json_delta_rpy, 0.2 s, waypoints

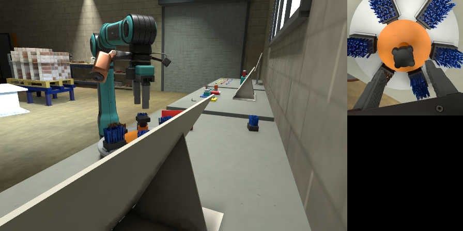R 392 -373 186, 0 0 -100, 67 -75 0, 64. Camera 642 -1021 331, -20 94 -26, 98 22 2

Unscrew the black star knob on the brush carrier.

{"arm": {"position": {"x": 1.8, "y": 2.8, "z": -10.3}, "rotation": {"roll": 0.1, "pitch": 0.1, "yaw": -3.0}}}
